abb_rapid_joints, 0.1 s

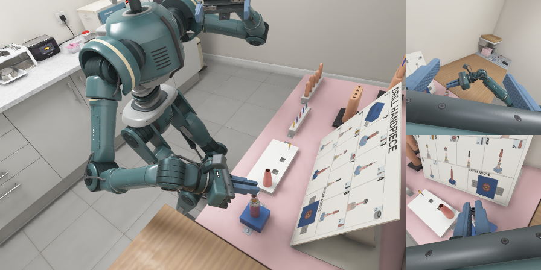R joints 10 42 7 105 -108 63 -30, 531 -322 957, 70 48 -52, 57 -82 2, 7. L joints 67 21 -38 130 -119 58 30, 369 -68 1274, 34 -94 -7, -94 -35 6, 110. Torso joints 394. Base. Camera 661 -654 1471, -44 60 -67, 87 46 -16
T_ROB_R: MoveAbsJ [10.2,42.0,6.5,105.0,-108.1,63.2,-29.9], vmax, fine, tool0;
T_ROB_R: g_MoveTo 7.3;
T_ROB_L: MoveAbsJ [66.8,21.3,-38.2,129.8,-119.3,58.0,29.9], vmax, fine, tool0;
T_ROB_L: g_MoveTo 110.0;
Set_torso [393.8];
Set_base [0.0,0.0,0.0];

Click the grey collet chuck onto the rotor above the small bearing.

T_ROB_R: MoveAbsJ [11.4,42.8,5.3,104.9,-108.8,65.0,-28.2], vmax, fine, tool0;
T_ROB_R: g_MoveTo 0.0;
T_ROB_L: MoveAbsJ [67.1,21.1,-38.2,129.5,-119.2,58.1,29.9], vmax, fine, tool0;
Set_torso [392.8];
Set_base [-0.1,0.0,0.0];
